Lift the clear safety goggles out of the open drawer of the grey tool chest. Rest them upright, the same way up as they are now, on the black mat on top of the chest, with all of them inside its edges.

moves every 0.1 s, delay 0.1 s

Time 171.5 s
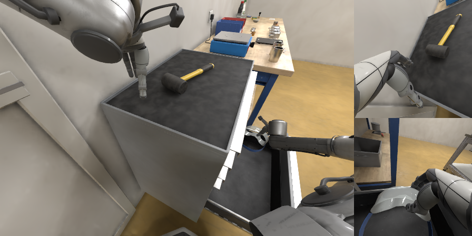C543 R638671398484594530587499550038t514522634i525576635m507577635r489574631e636577298 L475549338500600500531500405104t509510633i525388635m506387635r489387631e419462260

R503443498t501522495i499489497e509454496
R503443499t501522495
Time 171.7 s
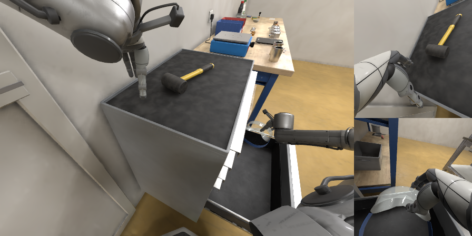C543 R638659398483594530587500550038t514522634i525576635m507577635r489574631e639567297 L475549338500600500531500405104t509510633i525388635m506387635r489387631e419462260

R502444499t501522495
R502444500t501522495i499489498
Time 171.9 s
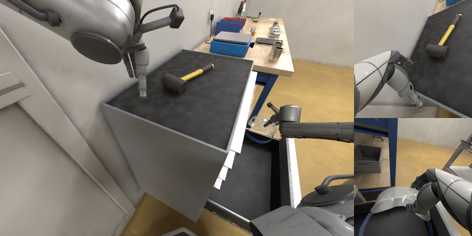C543 R639648398483594530587500550038t514522634i525576635m507577635r489574631e641557295 L475550338500600500531500405104t509510633i525388635m506387635r489387631e419462260

R502443500t501522495
R501443500t501522495
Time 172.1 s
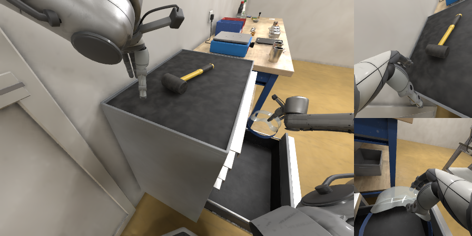C543 R640636398483594530587500550038t514522634i525576635m507577635r489574631e642548294 L475550338500600500531500405104t509510633i525388635m506387635r489387631e419462260

R501443500t501522495
R501443500t501522495
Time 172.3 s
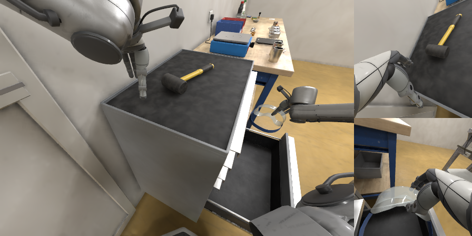C543 R640624398483594530587500550038t514522634i525576635m507577635r489574631e642540292 L475550338500600500531500405104t509510633i525388635m506387635r489387631e419462260

R501444499t501522495
R502443500t501522495
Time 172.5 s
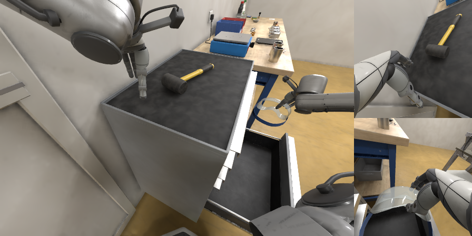C543 R640613398483594529587500550038t514522634i525576635m507577635r489574631e641532289 L475550338500600500531500405104t509510633i525388635m506387635r489387631e419462260

R502444500t501522495
R501444500t501522495
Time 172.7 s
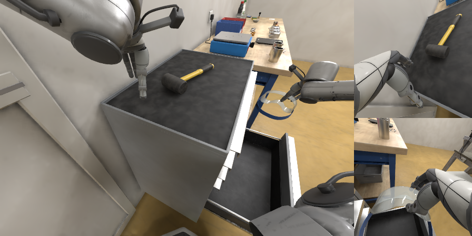C543 R641601399483594529586500550038t514522634i525576635m507577635r489574631e640526287 L475550338500600500531500405104t509510633i525388635m506387635r489387631e419462260

R501444499t501522495
R501444499t501522495
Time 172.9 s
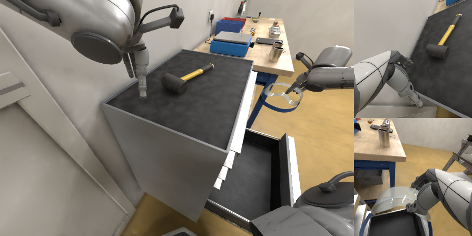C543 R641589399483594529586500550038t514522634i525576635m507577635r489574631e639520284 L475550338500600500531500405104t509510633i525388635m506387635r489387631e419462260

R501444500t501522495
R498444502t501522495
